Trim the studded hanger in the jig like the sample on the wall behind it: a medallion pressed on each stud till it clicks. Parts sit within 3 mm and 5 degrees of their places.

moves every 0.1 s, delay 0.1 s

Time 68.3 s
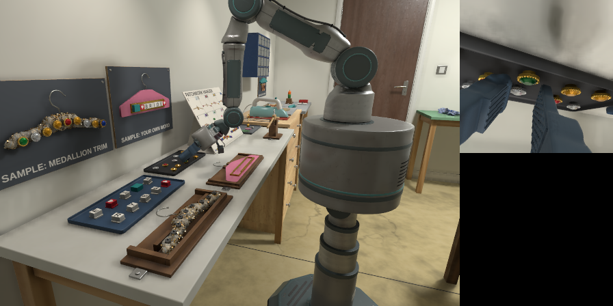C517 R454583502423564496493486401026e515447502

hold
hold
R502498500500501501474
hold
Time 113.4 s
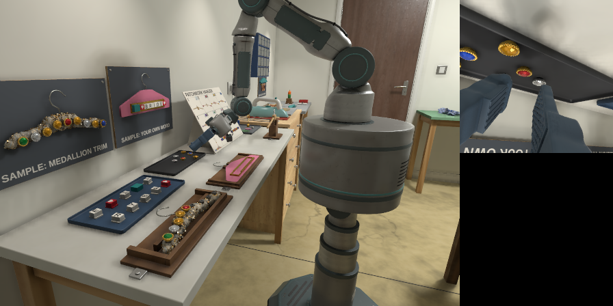C517 R463576514425565486506486401026e524440517

R501507507500502500500
hold
hold
R501499500
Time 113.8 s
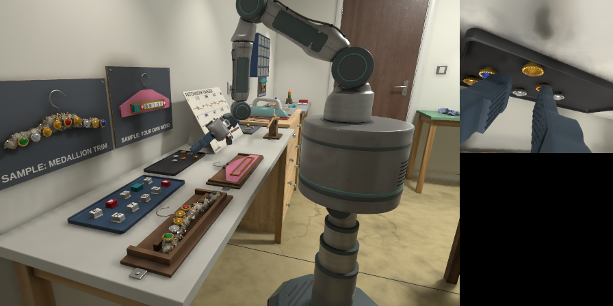C517 R463580518425565489503486401026e523444520

hold
R501499500
R501501499
R501504498
R501507498
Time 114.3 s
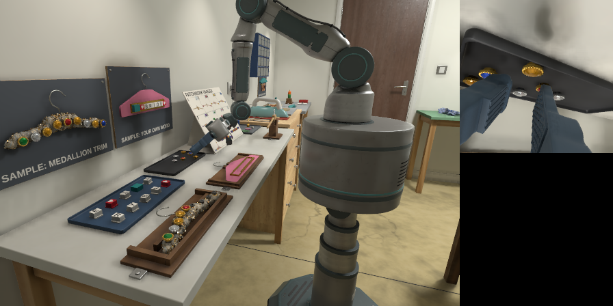C517 R463580518425565489503486401026e523444520

R500508499
R500506500
R501504500
hold
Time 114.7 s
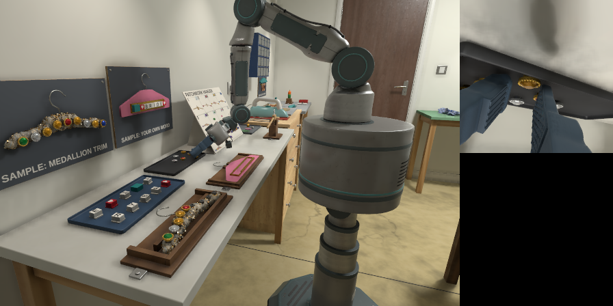C517 R462584518425565489503486401026e521447521

hold
hold
R501499500500500500474
hold
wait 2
